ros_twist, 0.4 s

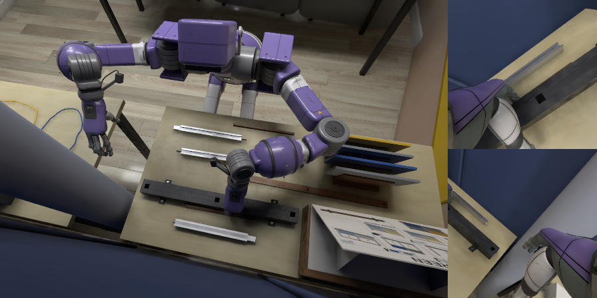R 484 -271 961, 0 0 -100, 99 16 0, 96, tips 15 -12 123, 21 106 124, 4 106 125, -13 107 122. L 560 132 784, -27 -1 -96, -96 -2 27, 71, tips 15 12 123, 16 -103 124, 7 -44 75, -10 -41 66. Base. Camera 762 183 1657, -40 -13 -91, -22 97 -4

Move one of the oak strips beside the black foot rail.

right_twist: {linear: {x: 0.000, y: 0.000, z: 0.000}, angular: {x: 0.00, y: 0.00, z: 0.00}}
right_gripper: {position: 0.096}
right_thumb: {thumb_x: 0.000, thumb_y: 0.000, thumb_z: 0.000}
right_index: {index_x: 0.000, index_y: 0.000, index_z: 0.000}
right_middle: {middle_x: 0.000, middle_y: 0.000, middle_z: 0.000}
right_ring: {ring_x: 0.000, ring_y: 0.000, ring_z: 0.000}
left_twist: {linear: {x: 0.022, y: 0.062, z: 0.000}, angular: {x: 0.02, y: 0.00, z: -0.05}}
left_gripper: {position: 0.068}
left_thumb: {thumb_x: 0.000, thumb_y: 0.000, thumb_z: 0.000}
left_index: {index_x: -0.001, index_y: 0.012, index_z: 0.003}
left_middle: {middle_x: 0.000, middle_y: 0.000, middle_z: 0.000}
left_ring: {ring_x: 0.000, ring_y: 0.000, ring_z: 0.000}
cmd_vel: {linear: {x: 0.000, y: 0.000}, angular: {z: 0.000}}
